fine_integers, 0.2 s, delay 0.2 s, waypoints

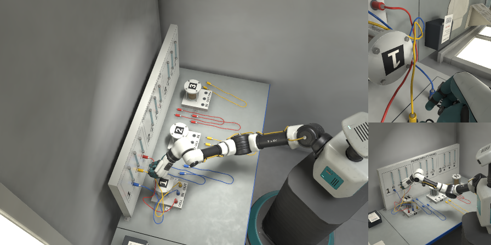R 614 -578 221, 44 -71 -55, 69 66 -30, 9, tips 15 30 124, 15 65 125, 7 43 74, -10 40 65, -21 39 59. Base. Camera 913 87 1762, -32 -42 -85, -78 62 -1
61408,-57834,22083,7280,21426,-7752,869,1546,3040,12373,1524,6497,12482,664,4321,7358,-960,4047,6529,-2137,3894,5918,0,0,0

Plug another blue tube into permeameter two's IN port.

60494,-56834,24789,7430,21350,-7850,1252,1543,2720,12439,1538,6590,12512,655,4317,7437,-963,4080,6588,-2123,3894,5969,17,15,4
